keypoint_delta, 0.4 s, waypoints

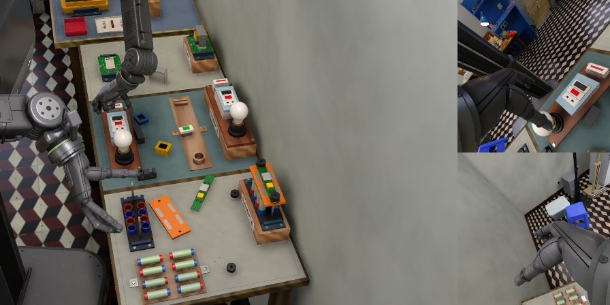R -129 810 672, 92 39 -2, -20 44 -88, 81, tips 13 -10 103, 18 89 104, 3 90 105, -11 90 102, -24 88 86. L -256 1169 1308, 8 100 0, 100 -8 2, 80, tips 13 7 104, 20 -85 105, 5 -85 105, -8 -34 55, -18 -33 50. Base. Camera 1339, 5 71 70, 100 -6 0

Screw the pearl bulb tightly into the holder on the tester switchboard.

R500500500500500501500500501 L462488549508492533527506481t500500500i500500500m500500500r500499500l501500500 B500500500
